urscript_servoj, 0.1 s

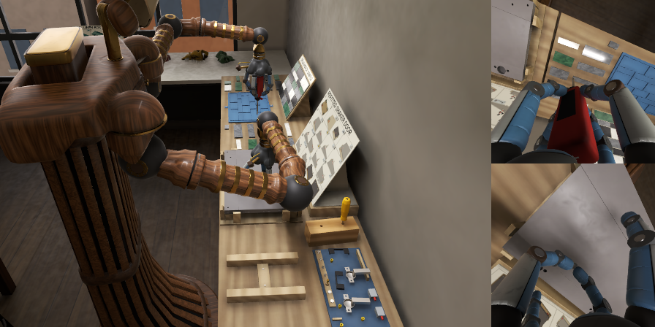R joints 13 69 -91 106 70 -95 6, 527 121 115, 0 -1 -100, 7 100 -1, 7, tips 0 -13 163, 121 0 174, 0 14 163, -121 0 175. L joints 79 103 -100 90 103 -81 -26, 618 644 282, -2 0 -100, -83 56 1, 39, tips 0 30 178, 30 0 178, 0 -28 177, -28 0 177. Torso joints 401. Base. Camera 181 -1121 1097, 17 80 -57, 98 -21 -1
servoj([0.2258, 1.2088, -1.5826, 1.8424, 1.2159, -1.6599, 0.1071]) # right
rq_move(246) # right
set_thumb([0.000, -0.013, 0.163]) # right
set_index([0.121, 0.000, 0.174]) # right
set_middle([0.000, 0.014, 0.163]) # right
set_ring([-0.121, 0.000, 0.175]) # right
servoj([1.3719, 1.7940, -1.7486, 1.5631, 1.7976, -1.4101, -0.4487]) # left
rq_move(205) # left
set_thumb([0.000, 0.030, 0.178]) # left
set_index([0.030, 0.000, 0.178]) # left
set_middle([0.000, -0.028, 0.177]) # left
set_ring([-0.028, 0.000, 0.177]) # left
set_torso([0.401])
set_base([0.000, 0.000, 0.0000])

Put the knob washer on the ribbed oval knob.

servoj([0.1154, 1.2190, -1.5751, 1.7883, 1.2192, -1.6397, 0.0249]) # right
rq_move(255) # right
set_thumb([0.000, -0.010, 0.160]) # right
set_index([0.121, 0.000, 0.175]) # right
set_middle([0.000, 0.007, 0.159]) # right
set_ring([-0.121, 0.000, 0.174]) # right
servoj([1.3724, 1.7940, -1.7482, 1.5642, 1.7978, -1.4099, -0.4480]) # left
rq_move(224) # left
set_thumb([-0.001, 0.004, 0.163]) # left
set_index([-0.010, 0.003, 0.151]) # left
set_middle([0.005, 0.005, 0.157]) # left
set_ring([0.008, -0.001, 0.155]) # left
set_torso([0.403])
set_base([0.000, 0.000, 0.0004])
